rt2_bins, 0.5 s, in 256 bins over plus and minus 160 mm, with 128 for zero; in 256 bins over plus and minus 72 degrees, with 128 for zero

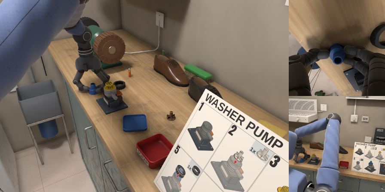R 623 222 10, 3 -2 -100, 85 -52 4, 32, tips 0 -29 158, 15 26 160, -15 26 160. Base. Camera 385 -710 559, 40 74 -53, 87 -49 -2

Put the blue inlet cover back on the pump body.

0 128 128 128 128 128 128 227 128 129 127 128 127 127 128 125 127 128 128 128
